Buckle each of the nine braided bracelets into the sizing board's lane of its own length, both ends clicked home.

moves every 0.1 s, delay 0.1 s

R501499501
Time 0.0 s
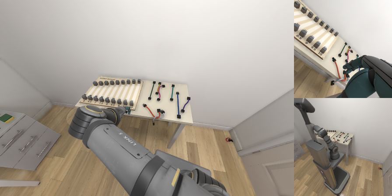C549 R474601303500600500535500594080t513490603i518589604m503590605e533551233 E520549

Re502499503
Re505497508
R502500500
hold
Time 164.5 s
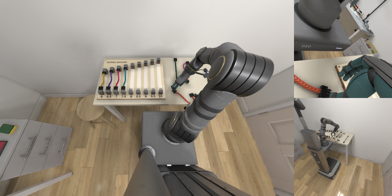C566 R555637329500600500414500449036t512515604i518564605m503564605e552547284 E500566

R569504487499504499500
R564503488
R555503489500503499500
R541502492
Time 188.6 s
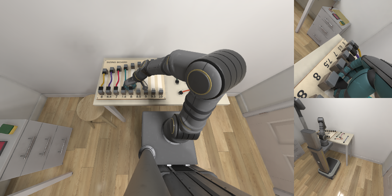C566 R477642329498600500400498505020t508525604i517557605m503558605e538545282 E500566

Rt507525490i500483494m501488496
hold
hold
hold
R502500497
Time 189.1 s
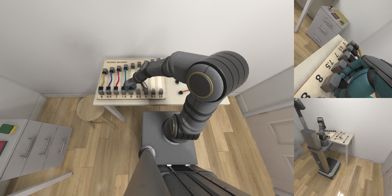C566 R477642327498600500400498507020t507526603i516558605m503559606e538545280 E500566

R500500500
R499500502
R499500503
R499499503
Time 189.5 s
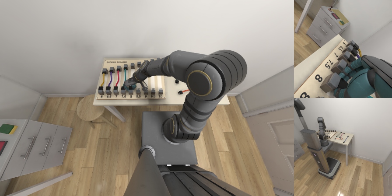C566 R476643328498600499400498506020t509525604i517557605m503559606e538545282 E500566

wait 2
R500500501
hold
Rt504520493i500488496m500492497
Rt501507498i500496499m500497499
Rt500499500i500501500m500501500
Rt500499500i500502500m500502500
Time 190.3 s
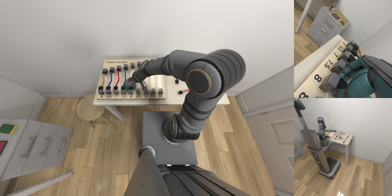C566 R476643329498600499400499506021t509523604i517557605m504558606e538545283 E500566

Rt500499500i500502500m500502500
Rt500499500i500502500m500503500
Rt500498500i500503500
Rt500498500i500501500
R501498501t500497500i500501500m500502500
R501494502500501500500t502494500i500502500m500504500
R501489504500503500500t503495500
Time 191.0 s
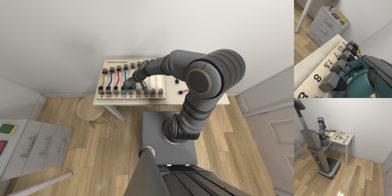C566 R476643329498600499400499506028t509520604i517561605m504561606e538545283 E500566

R503485511500508500500i500502500
R506484519500513499500m500500499
R512487530500518499500
R517491538500521499500m500499500
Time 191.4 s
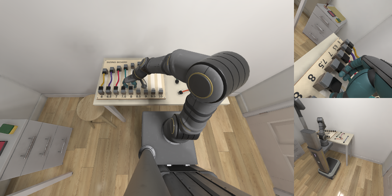C566 R477638332499600499401499513036t512515604i517563605m504565605e538545280 E500566

R522494545500522500500
R527496549500523500500
R531496550501523500500
R534495548501523500500
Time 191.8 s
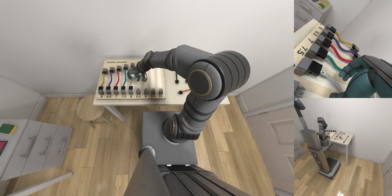C566 R483636346499600499407500538036t512515604i517563605m504564605e539545282 E500566

R535494543501522499500
R535493537500522499500
R534493530500520499500
R531493524500517500500
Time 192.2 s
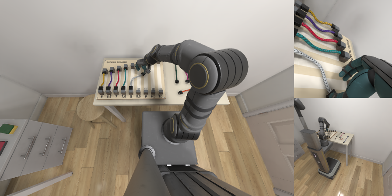C566 R495634361500600500421500561036t512515604i517563605m504564605e540546285 E500566

R524495517501513500500
R518496512501509500500
R510498507
hold
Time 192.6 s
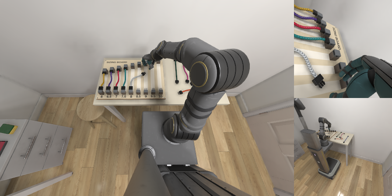C566 R504632368500600500432500574036t512515604i517563605m504564605e541546285 E500566

hold
hold
R497504499500501500500
R493510497499502500500
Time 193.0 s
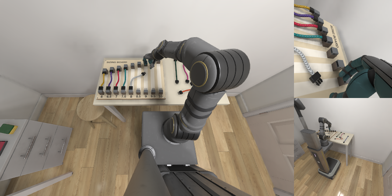C566 R505632369500600500434500575036t512515604i517563605m504564605e541546285 E500566

R485520495499504500500
R480528493500506500500
R478534493500507500500
R480535493500506500500
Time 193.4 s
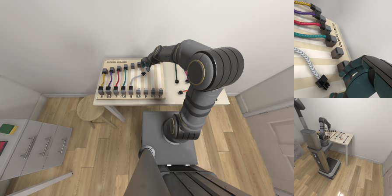C566 R500639367500600500437500578036t512515604i517563605m504564605e540547287 E500566

R486529496500504500500
R493520497
R498510499500501500500
R500504500
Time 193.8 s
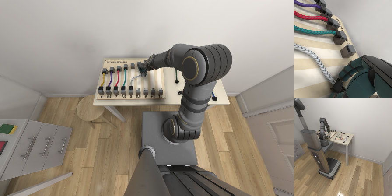C566 R495649365500600500441500581036t512515604i517563605m504564605e538549293 E500566

hold
Rt501502500i500498500m500497500
Rt501505500i500496500m500495500
hold
Ri501496500m500495500
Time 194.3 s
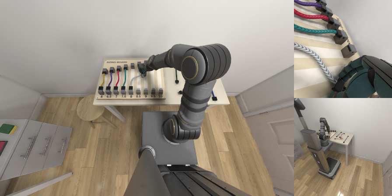C566 R495649365500600500441500581032t513516604i517561605m504561605e538550294 E500566

Rt500503500i501496500m500495500
Rt500503500m500495500
Rt500503500i500496500m500495500
Rt500498500i500496500m499500500
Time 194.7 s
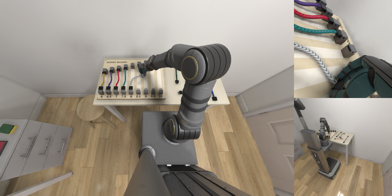C566 R495649365500600500441500581024t513520604i518557605m504556605e538550294 E500566

Rt500503500i499499500m500499500
Rt501511498i499496499m500497499
Rt501519495i499492497m500494498
Rt501519494i500490496m500493497
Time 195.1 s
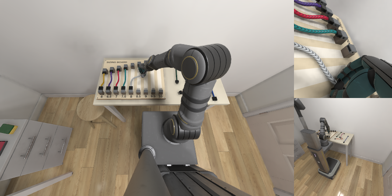C566 R495649365500600500441500581022t513521604i517556605m503555605e538550294 E500566

Rt501519494i500488496m500492497
hold
hold
R500496500500498500500
R500493500500495500500
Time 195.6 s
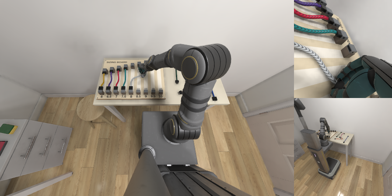C566 R495649365500600500441500581020t513522604i518555605m503555605e538550294 E500566

R499488500500490500500
R497486500500486500500
R494485501500481500500
R492486502500479500500
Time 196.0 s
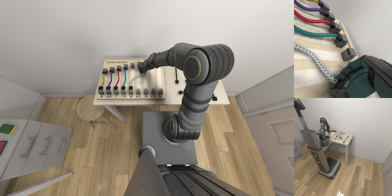C566 R495647365500600500436500577020t513522604i518555605m503555605e540549293 E500566

R491489502500477500500
R489491503500477500500
R487493504500476501500
R484495505500477501500
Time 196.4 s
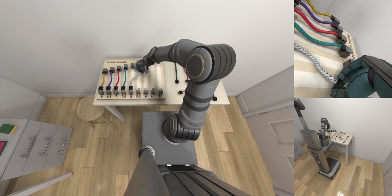C566 R491642366501600500417501556020t513522604i518555605m503555605e542550295 E500566

R483497506500477501500
R481499506500477500500
R479501507500477500500
R478503508500477500500
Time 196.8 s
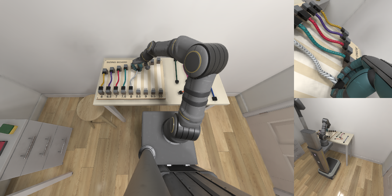C566 R485641368500600500405500531020t513522604i518555605m503555605e543555302 E500566

R480504508500479500500
R482505507500482500500
R487504505500487501500
R491502504500491501500t500518495
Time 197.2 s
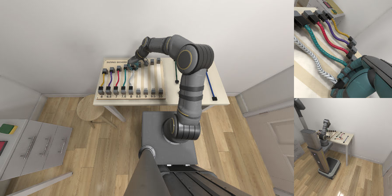C566 R478642370500600500400500506020t513522604i518555605m503555605e540562310 E500566

hold
hold
hold
R501500500
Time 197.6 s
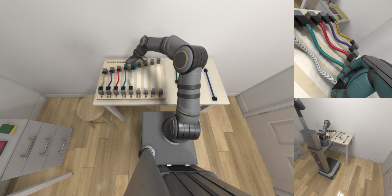C566 R476642371500600500400500498021t512521604i518555605m503555605e539565313 E500566

hold
Rt502522492i499488496m501491497
R500500501500501500500t502526490i499485495m501490496
R500499503501502500500
R500499507501503499500i500484495m500489496
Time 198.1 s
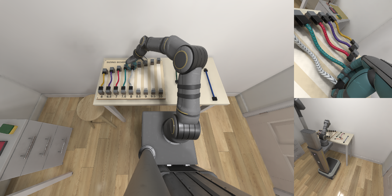C566 R476643371500600500400500498020t512522604i517555605m504555605e539565313 E500566

R500499510
R501499512500500500500
R501499513500498500500
R502499513500497500500
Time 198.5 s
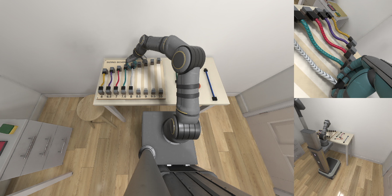C566 R476642375500600501400500500020t512522604i518555605m503555606e538566314 E500566

R502500513500496500500
R504500514501496500500
R504500514501497500500
R504500512
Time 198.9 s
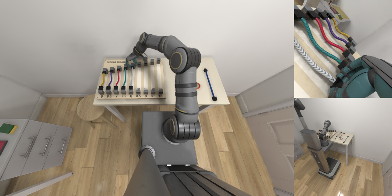C566 R476642378500600500400500494020t517522604i519555605m503555605e537570318 E500566

R504501511501500500500t498525491i498483494
hold
hold
hold
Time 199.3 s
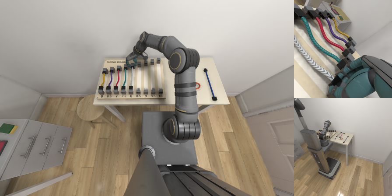C566 R476642379500600500400500493019t520523604i519555605m503555605e537571319 E500566

R503500504
R502500501
R501500499
R501500497
hold
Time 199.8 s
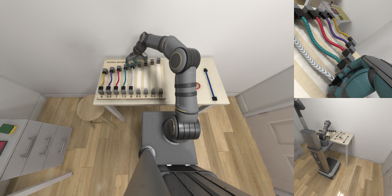C566 R475642378500600501400500493019t519523604i518555605m503555605e537570318 E500566

Rt498525490m501490496
R501500499
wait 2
Rt499520494i499487496m501492497
Rt500507498i500496499m500497499
Rt500499500i500501500m500501500
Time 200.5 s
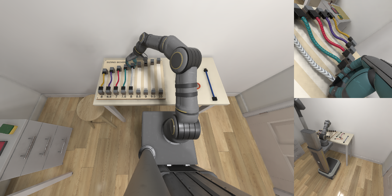C566 R475642377500600501400500494019t518523604i518555605m503555605e537569317 E500566

Rt500499500m500501500
Rt500498500i500502500m500502500
Rt500498500i500502500m500502500
Rt500496500i500504500m500504500
Rt500497500i500503500
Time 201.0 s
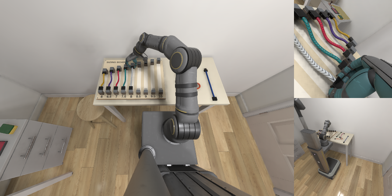C566 R475642377500600501400500494025t518520604i518558606m503558606e537569317 E500566

Rt500498500m500504500
R500500500
R500499500t499498500i500502500m500506500
R502494500t497498500i500503500m500507500
R506487499t496498500i500502500m500508500
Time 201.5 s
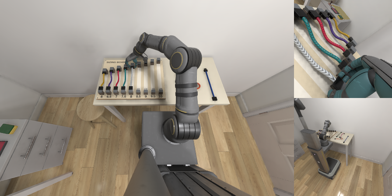C566 R476642377500600501400500494031t518517604i518562606m503559605e537569317 E500566

R520481495500501500500m500507500
R537477491500503500500t498499500m501500500
R553479488500504500500m500497500
R562483486499505500500t499500500
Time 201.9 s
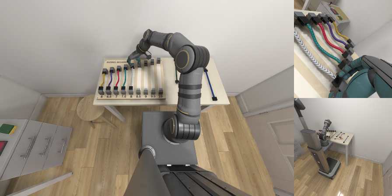C566 R483636375500600501400500496037t514515604i518564606m504566605e541565313 E500566

R567490485499506500500
R568494484499506500500
R569499484499507500500e517482473
R569502485499507500500
